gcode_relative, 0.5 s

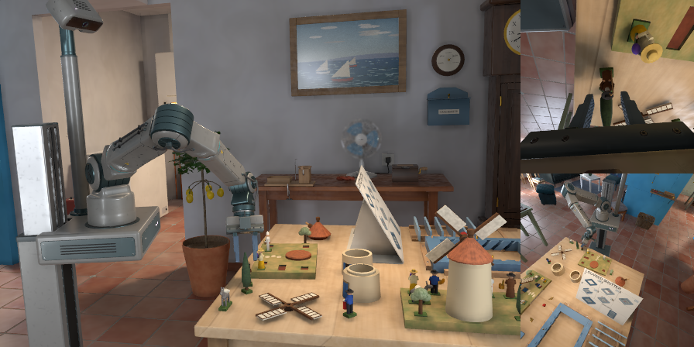R 472 -113 884, 1 -41 -91, 100 6 -1, 41. Base. Camera 479 -1531 1347, 3 99 -15, 100 -4 -4

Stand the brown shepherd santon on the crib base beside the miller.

G91 G1 X1.3 Y-10.9 Z-47.1
